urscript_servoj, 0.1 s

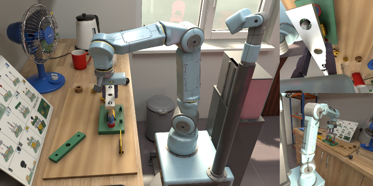R joints 24 1 39 97 -31 99 74, 417 91 140, 0 0 -100, 100 1 0, 33. Torso joints 327. Base. Camera 358 889 664, -8 -84 -54, -100 8 1
servoj([0.4170, 0.0094, 0.6759, 1.6875, -0.5416, 1.7353, 1.2887])
rq_move(138)
set_torso([0.327])
set_base([0.000, 0.000, 0.0000])

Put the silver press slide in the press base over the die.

servoj([0.4096, 0.0154, 0.6714, 1.7805, -0.4905, 1.6072, 1.3471])
rq_move(254)
set_base([0.000, 0.000, 0.0001])
